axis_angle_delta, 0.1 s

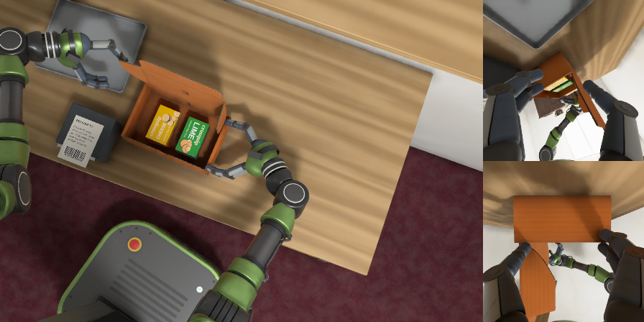R 520 4 859, -18 88 -44, -97 -23 -8, 105, tips 0 -61 145, 12 62 146, -12 61 146. L 520 328 900, 18 -68 -71, 85 -25 46, 60, tips 0 39 145, 12 -38 146, -12 -38 146. Base. Camera 326 -180 2309, 13 8 -99, 56 -83 0

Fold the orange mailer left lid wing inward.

right position: -0.2 0.0 -1.2; rotation: -0.95 -0.25 0.18 1.2; gripper: 10.4; thumb: 0.0 -0.1 0.0; index: 0.0 -0.2 0.0; middle: 0.0 -0.2 0.0
left position: -2.6 -3.5 0.0; rotation: 0.76 -0.40 0.51 0.3; gripper: 6.0; thumb: 0.0 0.0 0.0; index: 0.0 0.0 0.0; middle: 0.0 -0.1 0.0
base: 0.0 0.0 0.0
